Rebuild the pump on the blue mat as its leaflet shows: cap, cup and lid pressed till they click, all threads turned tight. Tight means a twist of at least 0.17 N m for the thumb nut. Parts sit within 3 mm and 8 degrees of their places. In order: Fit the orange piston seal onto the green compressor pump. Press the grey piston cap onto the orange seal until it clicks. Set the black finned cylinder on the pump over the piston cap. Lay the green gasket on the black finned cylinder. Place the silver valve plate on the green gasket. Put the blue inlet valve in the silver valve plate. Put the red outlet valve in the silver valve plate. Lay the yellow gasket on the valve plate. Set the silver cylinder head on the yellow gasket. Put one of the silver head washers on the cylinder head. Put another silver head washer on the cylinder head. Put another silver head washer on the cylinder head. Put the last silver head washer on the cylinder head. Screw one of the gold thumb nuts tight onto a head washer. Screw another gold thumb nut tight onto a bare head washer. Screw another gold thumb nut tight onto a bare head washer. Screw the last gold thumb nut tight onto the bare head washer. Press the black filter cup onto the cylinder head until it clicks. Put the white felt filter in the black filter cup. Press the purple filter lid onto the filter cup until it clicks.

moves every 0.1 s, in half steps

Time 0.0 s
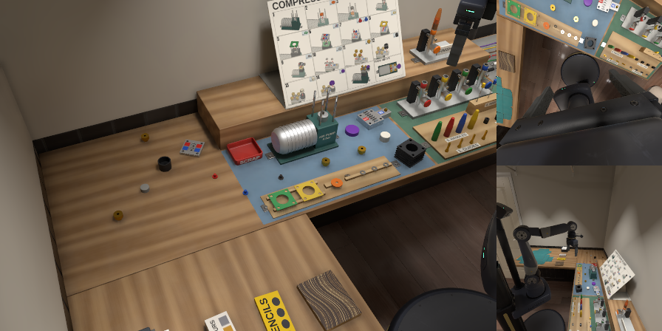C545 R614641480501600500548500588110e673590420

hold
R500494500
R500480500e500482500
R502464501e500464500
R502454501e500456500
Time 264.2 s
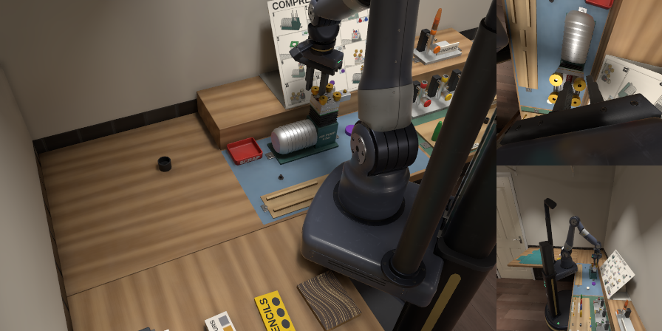C545 R548697520500600500428500570029e564581460

R500500500500620500500
R500500500499620502500
R501500498499622502500
R501500498499620502500
R501500498497620500500
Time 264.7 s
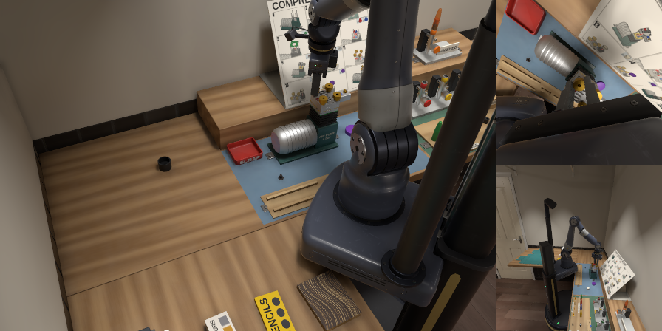C545 R548697520499600501531500595022e564581460

R503500497497622500500
R503500497497622500500
R501498496499620502500
R501498496499620502500
R501498496499620502500
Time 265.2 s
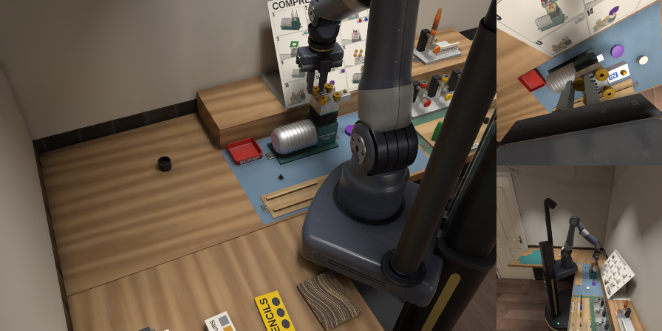C545 R548697520500600501599500512022e564581460

R500498497499618502500
R500498497499620502500
R500498497499620502500
R500498497499620502500
R500498497499620502500
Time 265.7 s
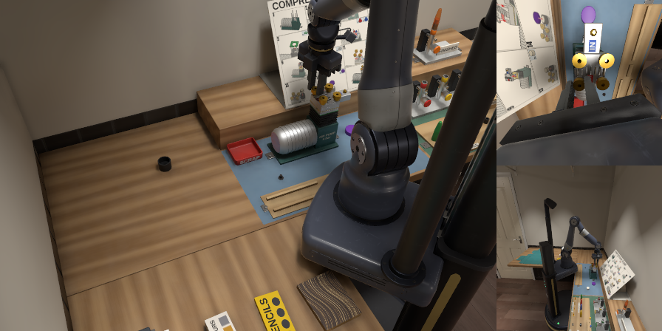C545 R548697520501600501564500423022e564581460

R500498497499622502500
R500498497500620503500
R500498497500622503500
R500498497499622502500
R500498497499620502500
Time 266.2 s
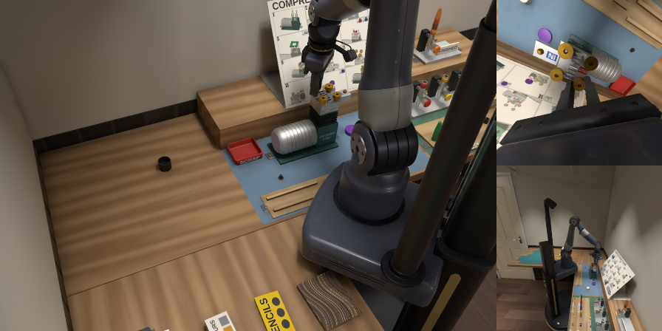C545 R548697520500600501448501415022e564581460

R498498499499612502500
R498498499499570502500
R498498499499526502500
hold
hold
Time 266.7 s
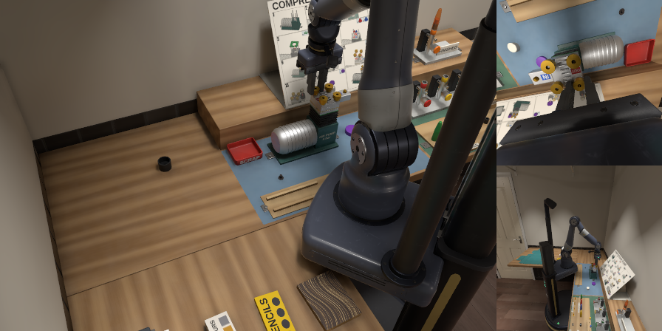C545 R548697520500600500411500454021e564581460

R500498500500450500510
R500498500500400500508
R501498498500380500500
R501500498500380500500
R500500500500380500500
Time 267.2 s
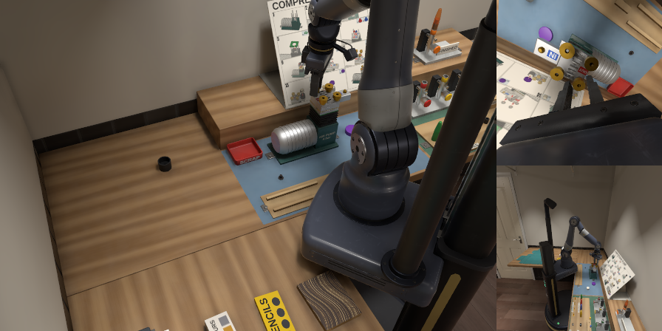C545 R548697520500600500472500404029e564581460

R500500500500380500500
R500500500500380500500
R500500500500380500500
R500500500500380500500
R500498500502380501500
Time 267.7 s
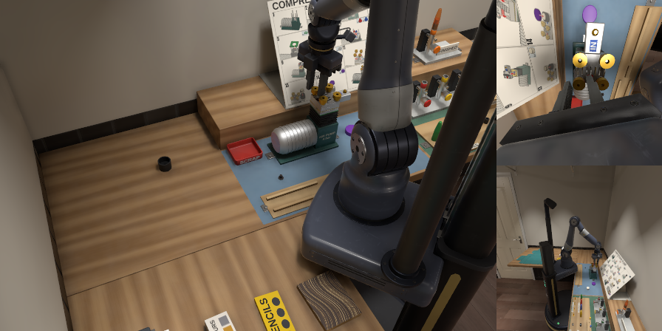C545 R548697520500600500574500433029e564581460

R501498498503380500500
R501500498501380498500
R500500500501378498500
R500500500500378500500
R500500500500380500500
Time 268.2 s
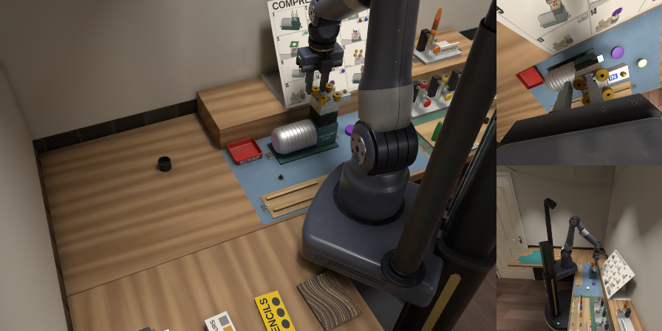C545 R548697520500600501596500528029e564581460

R500500500501380498500
R500498500501380498500
R501498498500380500500
R500500500500380500500
R500500500501380498500
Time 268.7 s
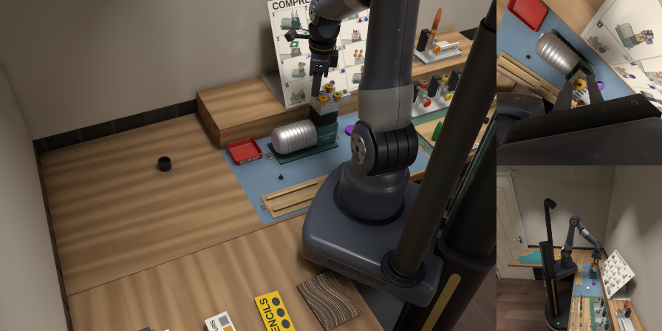C545 R548697520500600500505500600029e564581460

R500500500501380498500
R501500498500380500500
R501500498500380500500
R500500500500398500471
R500498500500480500500
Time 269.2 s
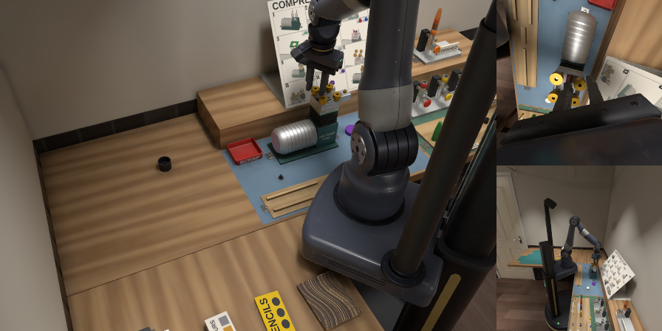C545 R548697520500600500415500552024e564581460

R500498500500570500500
R501498498500612500500
R501498498500620500500
R501498498500622500500
R501498498500620500500
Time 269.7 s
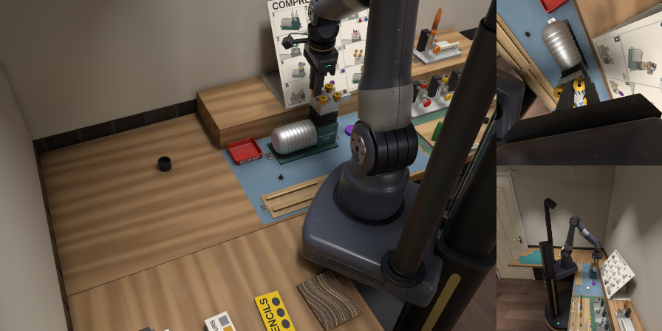C545 R548697520500600500477500597022e564581460

R501498498499620502500
R501498498499620502500
R501498498499620502500
R503498497499618502500
R501498496499620502500
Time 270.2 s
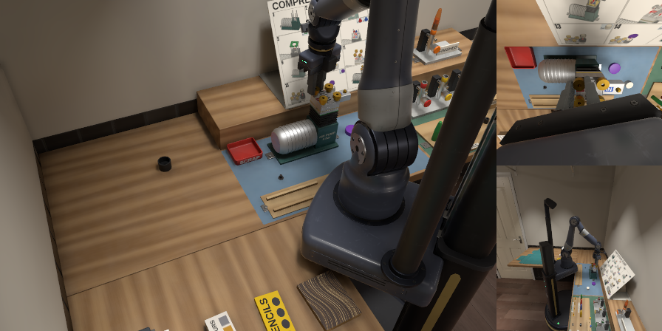C545 R548697520500600501584500555022e564581460

R501498496497622500500
R501498496497622500500
R501498496499620502500
R500498497499620502500
R500498497499622502500
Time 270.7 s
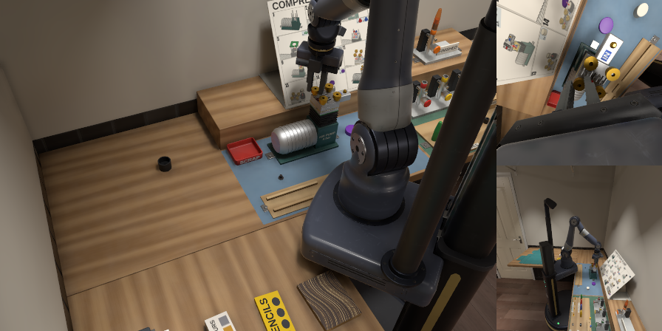C545 R548697520501600501585500448022e564581460

R500498497499622502500
R500498497500620503500
R500498497500620503500
R500498497499622502500
R500498497499622502500
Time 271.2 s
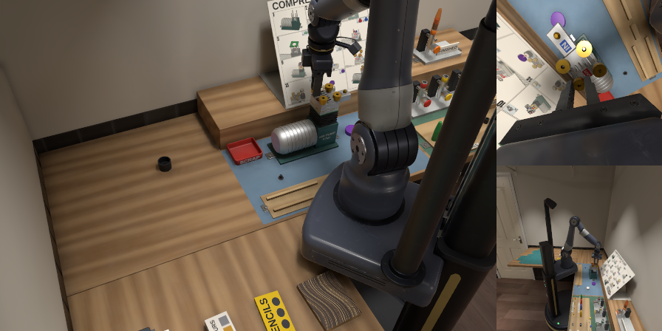C545 R548697520500600500502500400022e564581460

R500498497499622502500
R500498497499620502500
R498498499499612502500
R498498499499570502500
R498498499500526500500
